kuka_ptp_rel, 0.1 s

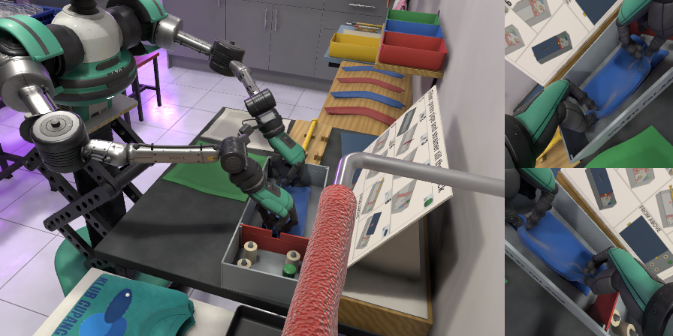R joints 82 31 -75 64 71 -56 8, 680 -152 38, -7 -1 -100, 91 41 -6, 4, tips 15 45 122, 24 61 126, 6 68 123, -10 43 56, -22 42 51. L joints 81 16 -77 71 45 -70 54, 645 12 39, -6 -1 -100, -100 5 6, 3, tips 15 -33 123, 25 -48 125, 6 -54 123, -10 -43 56, -22 -41 51. Torso joints 225. Base. Camera 909 -796 664, -33 75 -57, 90 43 4

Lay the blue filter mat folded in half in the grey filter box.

R: PTP_REL {A1 -0.09, A2 -0.07, A3 -0.02, A4 -0.06, A5 -0.07, A6 0.09, A7 0.03}
R: GRIP(0.0)
L: PTP_REL {A1 -0.09, A2 0.06, A3 -0.12, A4 0.12, A5 -0.33, A6 0.09, A7 0.17}
L: GRIP(0.0)
